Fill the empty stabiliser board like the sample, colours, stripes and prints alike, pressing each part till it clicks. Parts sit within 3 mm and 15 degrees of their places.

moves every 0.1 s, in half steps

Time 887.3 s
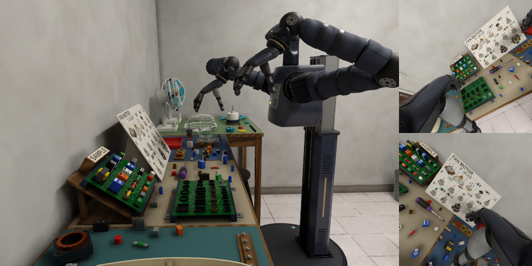C511 R515534554500600500400500496096t515488623i521606624m504606625r487607622l472604602e526485635 L549509467500600500600500504096t515512623i521394624m504394625r487393622l472396602e640496440

hold
Lm500502500
Li498500500m500519499r500511501l500502501
Li496500500m500544485r500542494l502524507
Li495500500m501555462r502563467l506554496
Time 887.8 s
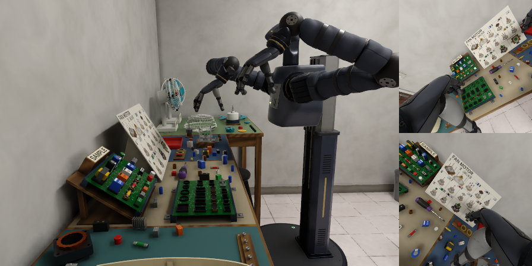C511 R515534554500600500400500496096t515488623i521606624m504606625r487607622l472604602e526485635 L549509467500600500600500504092t515512623i519394624m504416623r487410622l472403605e640496440

Lm502541456r503551448l507561468
Li498500500m502517469r502523457l505538455
Ll501511465
Lm500501494l500500486
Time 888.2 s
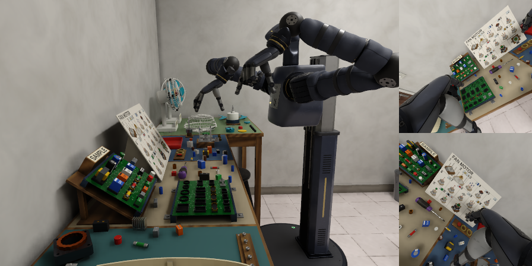C511 R515534554500600500400500496096t515488623i521606624m504606625r487607622l472604602e526485635 L549509467500600500600500504072t515512623i516395624m506456578r490461571l478462564e640496440

Lm500500496r500500498l500499494
Rm500498500 Lr500500498
Ri498500500m500481499r500489501l500498501 Lr500500498
Ri496500500m500456485r500458494l502476507 Lr500500498
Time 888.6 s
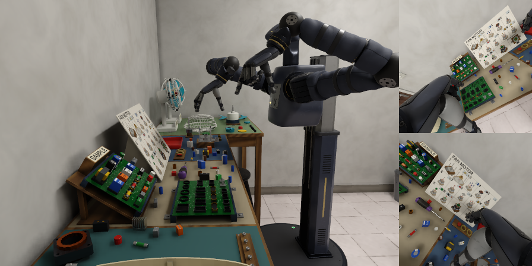C511 R515534554500600500400500496096t515488623i521606624m504601625r487604622l472604603e526485635 L549509467500600500600500504072t515512623i515394624m506456575r490461569l478461560e640496440

Ri495500500m502445462r502437467l506446496
Rm502459456r503450448l507439468 Lr500500498
Ri498500500m502483469r502477457l505462455 Lr500499499
Rl501489465 Lr500499499
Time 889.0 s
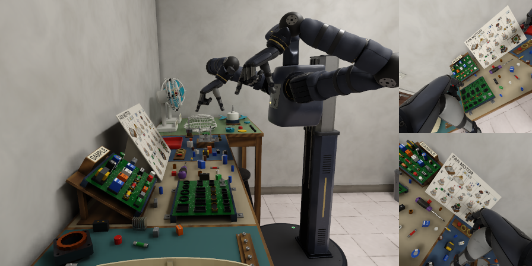C511 R515534554500600500400500496072t515488623i516605624m506544580r490540572l479538570e526485635 L549509467500600500600500504072t515512623i515394624m506456575r490460567l478461560e640496440

Rm500499494l500500486
Rm500500496r500500498l500501494
Rm500500497r500500498 B497500504
Rr500500498 B490500515
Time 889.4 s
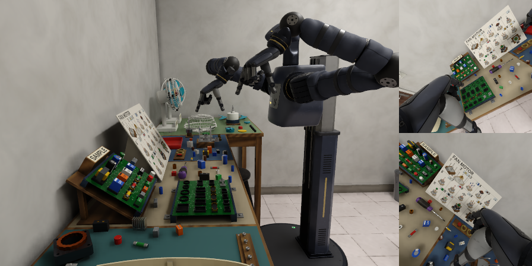C511 R515534554500600500400500496072t515488623i515605624m506544575r490539569l478539561e526485635 L549509467500600500600500504072t515512623i515394624m506456575r490460566l478461560e640496440

Rr500500498 B480499530
B471499544
R511496497r500500498 L513498498 B463498554
R507496498r500501499 L509498498 B457498562
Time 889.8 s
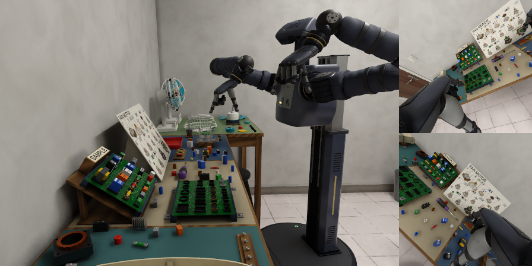C511 R534534539500600500402500480072t515488623i515606624m506544575r490539567l478539560e531485623 L581509458500600500598500520072t515512623i515394624m506456575r490460566l478461560e669496444

Rr500501499 B453497568
B452497570
L503498503 B453497569
B455497564
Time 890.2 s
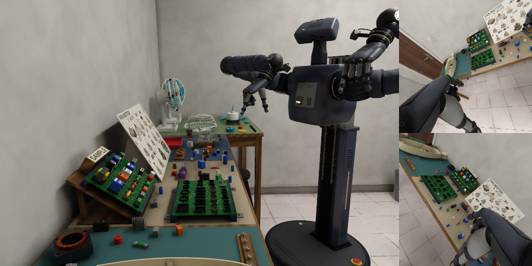C511 R564534523500600500408500460072t515488623i515606624m506544575r490540566l478539560e543485605 L628509455500600500592500540072t515512623i515394624m506456575r490460566l478461560e716496460

B460498558
B467498548
L492500500 B475499537
B484499522
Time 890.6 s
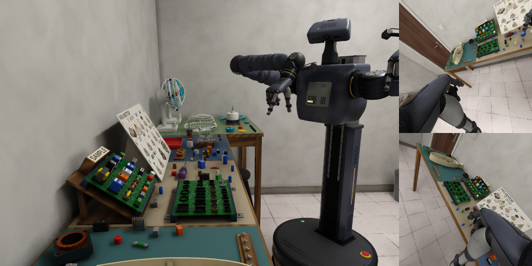C511 R585533518500600500415500448072t515488623i515606624m506544575r490540566l478539560e554485594 L658509458499600500585500552072t515512623i515394624m506456575r490460566l478461560e748496478

R494504500 L492502500 B494499509
L492502500 B505500504
B516500508
R494502498 B527500515
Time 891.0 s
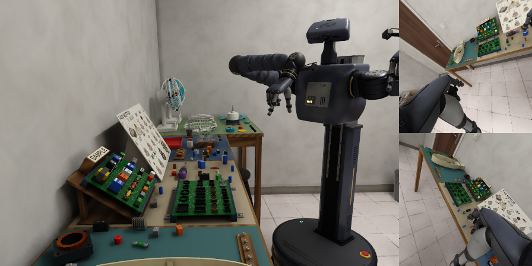C511 R583534514500600500416500446072t515488623i515606624m506544575r490540566l478539560e552485591 L656509457500600500584500554072t515512623i515394624m506456575r490460566l478461560e749496479

B537500521
R497502495 B546501526
B554501530
L499500498 B559502532
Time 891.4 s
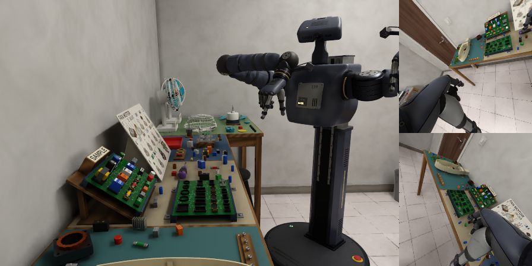C511 R571534495500600500420500440072t515488623i515606624m506544575r490540566l478539560e536485571 L648509443500600500580500560072t515512623i515394624m506456575r490460566l478461560e740496473

B563502533
B564502533
B564502532
B562502532
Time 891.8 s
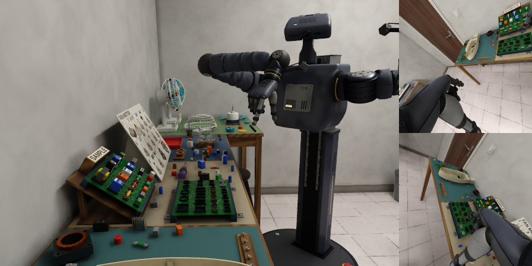C511 R557534469500600500427500432072t515488623i515606624m506544575r490540566l478539560e515485541 L640509425500600500573500568072t515512623i515394624m506456575r490460566l478461560e728496465

B558502529
B551501525
B543501521
B535501518
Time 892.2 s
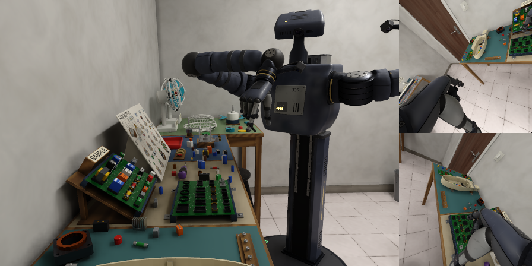C511 R548534448500600500432500426072t515488623i515606624m506544575r490540566l478539560e500485516 L634509411500600500568500574072t515512623i515394624m506456575r490460566l478461560e718496457

L503498505 B525501513
B513500506
B503500497
R502496507 B500500484
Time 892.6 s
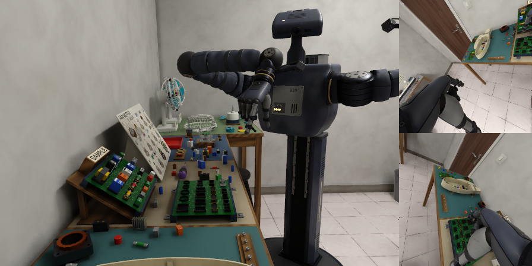C511 R546534444500600500433500426072t515488623i515606624m506544575r490540566l478539560e496485508 L632509408500600500567500574072t515512623i515394624m506456575r490460566l478461560e715496454

B500500467
R496500501 L494500498 B500500452
L490502497 B500500441
R496502501 B500500435
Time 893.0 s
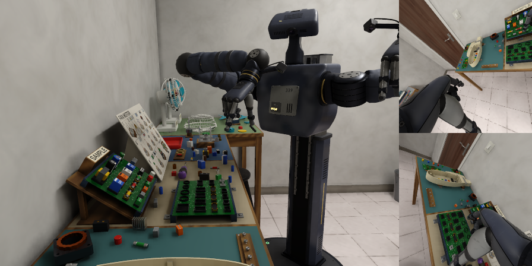C511 R532534455500600500422500437072t515488623i515606624m506544575r490540566l478539560e493485523 L612509405500600500578500563072t515512623i515394624m506456575r490460566l478461560e704496440

L499498504 B500500435
R501498504 B500500440
B500500450
R501500498 L501500498 B500500463
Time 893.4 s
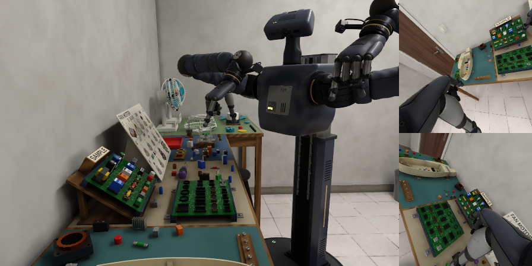C511 R520534470500600500413500451072t515488623i515606624m506544575r490540566l478539560e493485545 L589509407500600500587500549072t515512623i515394624m506456575r490460566l478461560e684496424

L502500499 B500500479
L504500499
R505500497 L506500500
hold
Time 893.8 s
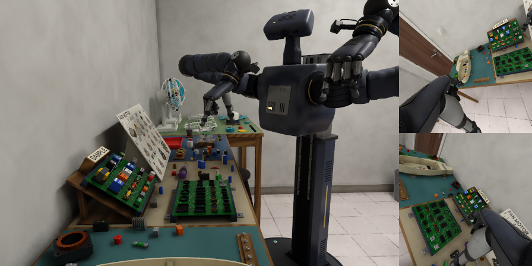C511 R519534471500600500412500453072t515488623i515606624m506544575r490540566l478539560e494485549 L587509408500600500588500547072t515512623i515394624m506456575r490460566l478461560e681496422

R500500500
hold
hold
hold
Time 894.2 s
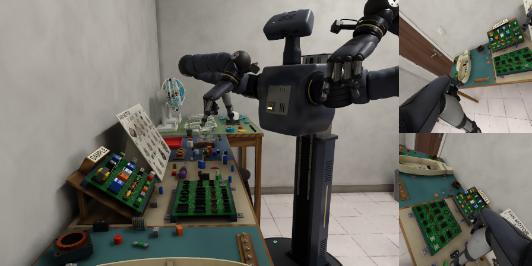C511 R519534471500600500412500453072t515488623i515606624m506544575r490540566l478539560e494485549 L587509408500600500588500547072t515512623i515394624m506456575r490460566l478461560e681496422

R502500523500498500500
R500502550500494500500t500504501i500496501
R498510574500492500500t500512501i500489501
R499524585500490500500i500488501
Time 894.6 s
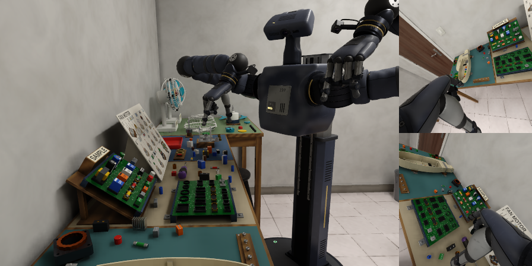C511 R519536484500600500414500449060t515496624i516597625m506544575r490540566l478539560e491486558 L587509408500600500588500547072t515512623i515394624m506456575r490460566l478461560e681496422

R501556569500488500500t500513500i500487500
R501586546500488500500t500512500i500487500
R501602527502490499500t500513500i500487500
R499606516502490499500t500514500i500487500
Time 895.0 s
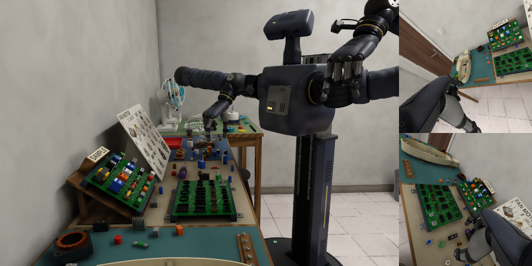C511 R519555493500600500419500442037t515511624i516581625m506544575r490540566l478539560e486497569 L587509408500600500588500547072t515512623i515394624m506456575r490460566l478461560e681496422

R499606512500488500500t500512500i500488500
R500604508498488501500t500510500i500490500
R501596504500490500500t500508500i500496500
R501586502500492500500t500502500i500497500
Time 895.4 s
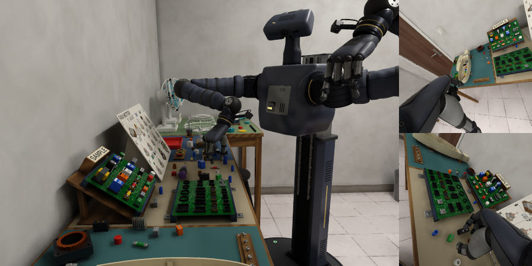C511 R519577495500600500424500435019t515523624i516571625m506544575r490540566l478539560e485511570 L587509408500600500588500547072t515512623i515394624m506456575r490460566l478461560e681496422

R499566502500492500500t500503500i499498500
R499544502500494500500t501507498i501491498m500500499r500500499l501500499
R499522502t500502500i500499500m500500499
Rt501510498i501491498m500500499r500500498l500500499
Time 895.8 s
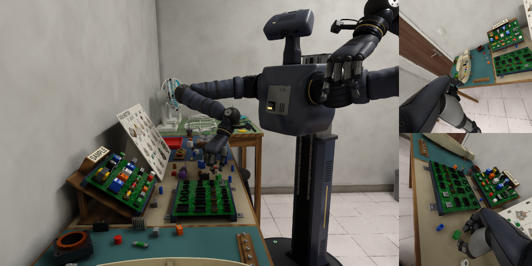C511 R519586495500600500426500432013t516527624i516566625m506544574r490540566l479539559e485517571 L587509408500600500588500547072t515512623i515394624m506456575r490460566l478461560e681496422

R500500500t499497501i499503501m500500501r500500501
Ri499503501m500500501r500500501
R501502498l500500501
R504512493500504500500
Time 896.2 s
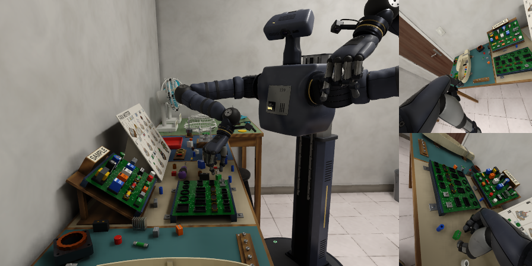C511 R519586494500600500426500433016t515525624i515568626m506544574r490540566l478539559e485518571 L587509408500600500588500547072t515512623i515394624m506456575r490460566l478461560e681496422

R509522490498506501500t500505500i500496500
R507520491498504501500t500506500i500495500l501500500
R503512497500502500500t500506500i500494500
R500504500t500505500i500494500
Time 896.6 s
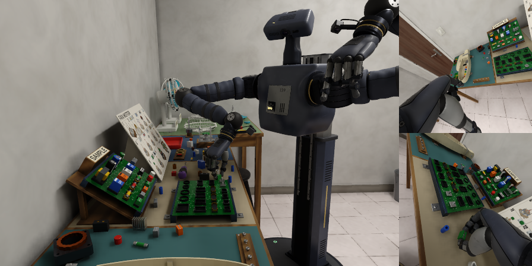C511 R520590493500600499424499435008t515530625i515563626m506544574r490540566l479539560e486521568 L587509408500600500588500547072t515512623i515394624m506456575r490460566l478461560e681496422

Rt500504500i500498500
Rt500503499i500495499m500500499r500500499
R500502500t501508497i502491497m500500497r500500497l500500498
R500498500t501510497i502488496
R500484500500498500500i502490497m500500497r500500497l501500497
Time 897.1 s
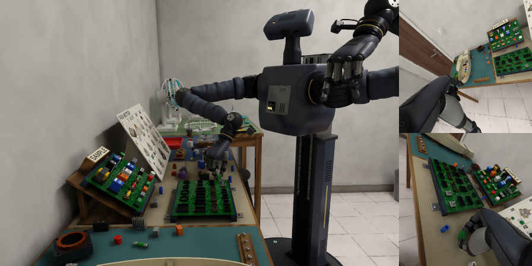C511 R520590493500600499424499435007t515531624i516561626m506544572r490540564l479539558e486521568 L587509408500600500588500547072t515512623i515394624m506456575r490460566l478461560e681496422

R499466496500494500500t501509498i501492498m500500497r500500497
R500450477500484500500t501508498i501493498m500500497r500500497l501501497
R502444455500476500500m500500497r500500497
R501456430500472500500t501507498m500500497r500500497l500500498
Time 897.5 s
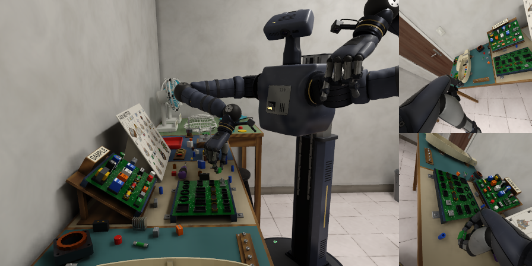C511 R520580488500600499432499427007t515531624i516562626m506544569r490540561l479540555e485514567 L587509408500600500588500547072t515512623i515394624m506456575r490460566l478461560e681496422

R501472409500470500500i501493498m500500497r500501497l500500498
R499484400500468500500m500500497
R500492398500468500500
R500498398500470500500m500501498r500501499l500501499
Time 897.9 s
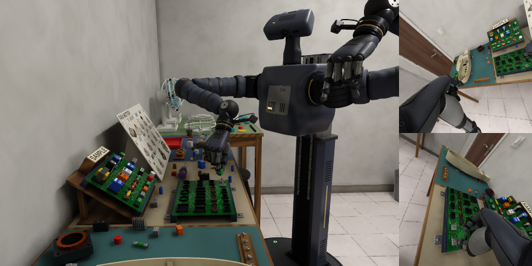C511 R520576467500600500451500413007t515531624i516561626m506544565r490541558l479540553e488510554 L587509408500600500588500547072t515512623i515394624m506456575r490460566l478461560e681496422

R502500399498468499500
R502502399498468499500r500501499l500501499
R500504398498468499500i500494498r499501499
R499506400498468499500
